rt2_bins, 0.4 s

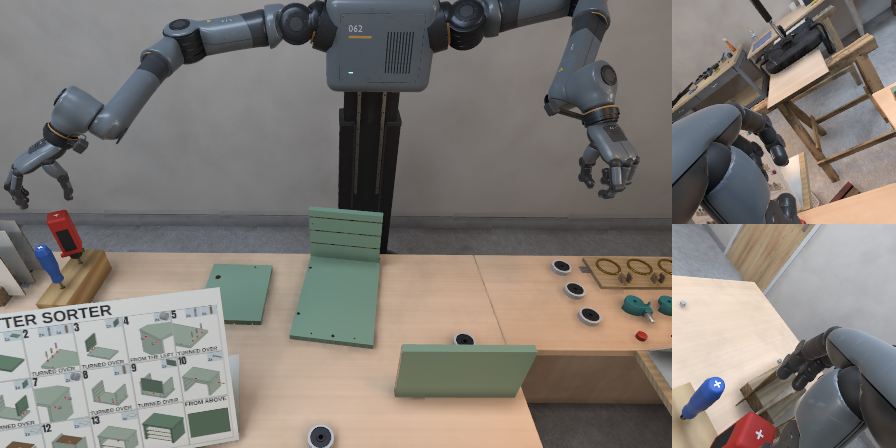R 518 -755 284, 2 -11 -99, 43 -90 11, 66, tips 17 5 124, 27 88 125, 6 88 125, -16 88 121. L 561 420 342, 14 3 -99, -96 -26 -14, 13, tips 17 -26 107, 26 -67 109, 6 -44 75, -13 -40 67. Base. Camera 1287 -111 830, -78 0 -62, -1 100 1

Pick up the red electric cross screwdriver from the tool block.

0 120 124 119 146 132 126 79 128 128 128 128 128 128 128 128 128 128 128 128 128 128 128 128 128 128 219 128 128 128 128 128 128 128 128 128 128 128 128 128 128 128
